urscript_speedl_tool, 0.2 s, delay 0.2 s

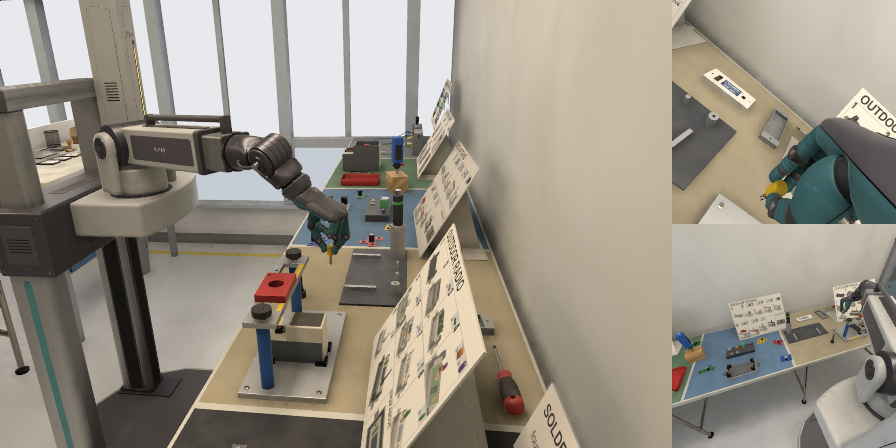R -23 402 981, 1 100 0, 99 -1 -14, 8, tips 15 34 122, 24 57 122, 6 58 123, -8 28 65, -17 31 57. Base. Camera 587, -1 34 94, 100 3 0

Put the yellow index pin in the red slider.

speedl(in_tool([-0.180, -0.171, -0.083, 0.00, 0.00, 0.00]), a=5)
rq_move(255)
set_thumb([0.000, 0.000, 0.000])
set_index([0.000, 0.000, 0.000])
set_middle([0.000, 0.000, 0.000])
set_ring([0.000, 0.000, 0.000])
set_little([0.000, 0.000, 0.000])
set_base([0.000, 0.000, 0.00])
